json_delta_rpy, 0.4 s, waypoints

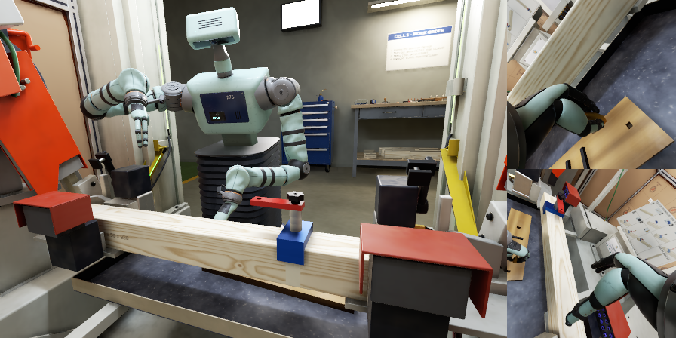R 527 -112 798, -1 0 -100, 82 58 -1, 81, tips 13 -10 103, 18 89 104, 3 90 105. L 472 89 482, 0 0 -100, -99 17 0, 11, tips 13 -27 104, 18 -50 105, 4 -51 105. Base. Camera 1166 414 870, -93 -29 -21, -28 96 -4

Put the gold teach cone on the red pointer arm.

{"right": {"position": {"x": -0.1, "y": 0.1, "z": 0.1}, "thumb": {"thumb_x": -0.1, "thumb_y": 0.1, "thumb_z": 0.0}, "index": {"index_x": 0.1, "index_y": -0.1, "index_z": 0.0}}, "left": {"position": {"x": 43.2, "y": 45.7, "z": 93.9}, "rotation": {"roll": 0.1, "pitch": -0.1, "yaw": 1.3}, "grip": 0.00, "thumb": {"thumb_x": 1.0, "thumb_y": -10.5, "thumb_z": -3.0}, "index": {"index_x": -1.1, "index_y": 6.5, "index_z": -2.0}, "middle": {"middle_x": 0.0, "middle_y": 4.5, "middle_z": -2.0}}}
